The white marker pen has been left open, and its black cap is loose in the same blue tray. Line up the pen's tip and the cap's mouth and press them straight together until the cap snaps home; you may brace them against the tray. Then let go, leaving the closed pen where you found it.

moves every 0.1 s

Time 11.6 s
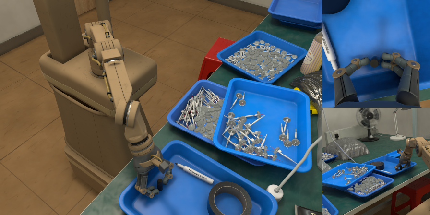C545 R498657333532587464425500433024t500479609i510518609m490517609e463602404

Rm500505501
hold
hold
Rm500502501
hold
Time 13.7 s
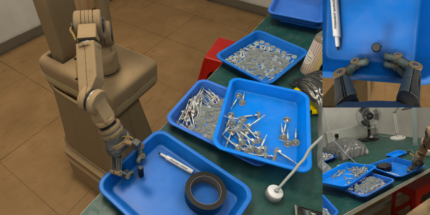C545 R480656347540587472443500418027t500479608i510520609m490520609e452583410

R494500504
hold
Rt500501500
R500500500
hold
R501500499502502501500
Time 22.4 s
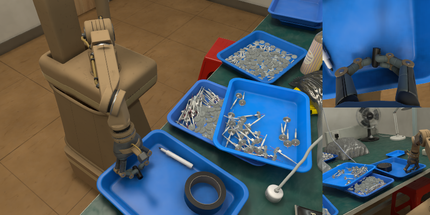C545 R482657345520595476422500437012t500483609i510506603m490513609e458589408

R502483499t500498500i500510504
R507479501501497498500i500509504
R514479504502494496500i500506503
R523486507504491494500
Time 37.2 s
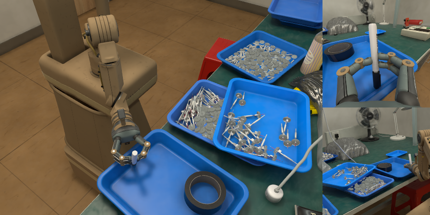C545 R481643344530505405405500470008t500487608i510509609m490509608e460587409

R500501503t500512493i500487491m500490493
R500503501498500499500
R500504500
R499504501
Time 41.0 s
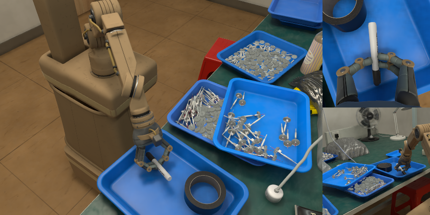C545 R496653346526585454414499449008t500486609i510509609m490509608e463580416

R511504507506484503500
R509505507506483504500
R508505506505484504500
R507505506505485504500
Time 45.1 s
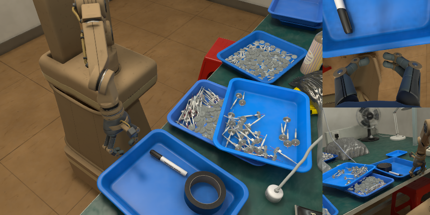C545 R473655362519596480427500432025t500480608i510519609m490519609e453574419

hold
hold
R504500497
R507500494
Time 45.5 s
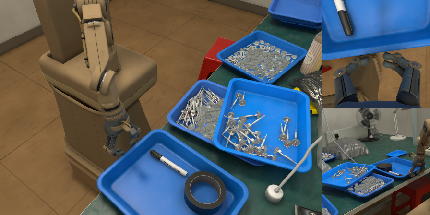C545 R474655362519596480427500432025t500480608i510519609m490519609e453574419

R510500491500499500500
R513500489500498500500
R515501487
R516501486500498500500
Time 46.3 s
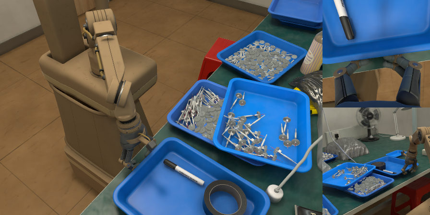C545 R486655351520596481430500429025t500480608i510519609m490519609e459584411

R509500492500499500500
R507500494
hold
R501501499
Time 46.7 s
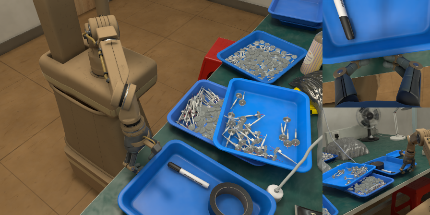C545 R488655350520596481430500428025t500480608i510520609m490519609e461588409

R500500499i500499500
hold
R499500500
R495498504
R490495508
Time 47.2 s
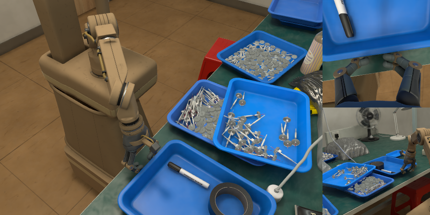C545 R487655351520596480430500428025t500480608i510519609m490519609e460586410

R486487511
R485478512
R488469511
R492463509
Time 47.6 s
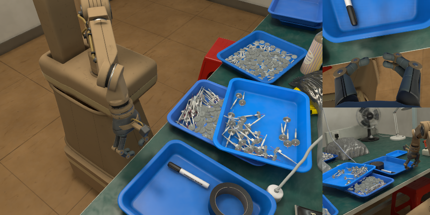C545 R481643356520596480430500428025t500480608i510519609m490519609e456578416

R494463506
R496466505
R497472504
R498478503
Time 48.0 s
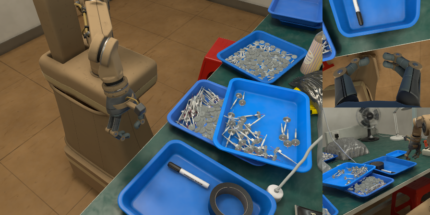C545 R479629358520596480430500428025t500480608i510519609m490519609e455573420

R499488501
hold
R501500499
hold
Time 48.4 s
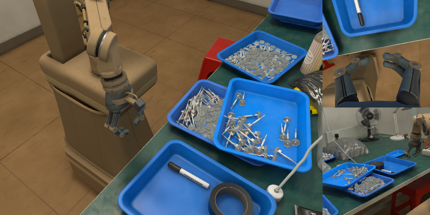C545 R479627358520596481430500428025t500480608i510519609m490519609e455573421

hold
hold
hold
hold
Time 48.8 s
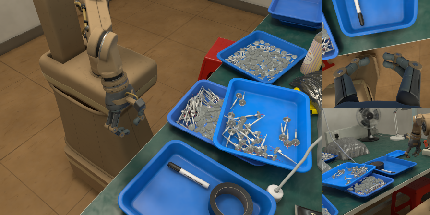C545 R480627358520596481430500428025t500480608i510519609m490519609e455573421

hold
hold
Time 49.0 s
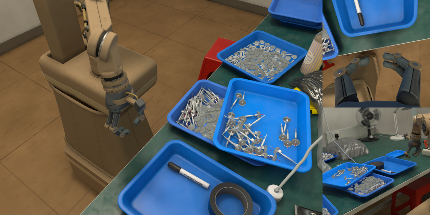C545 R480627358520596481430500428025t500480608i510519609m490519609e455573421

hold
hold
hold
hold
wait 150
done
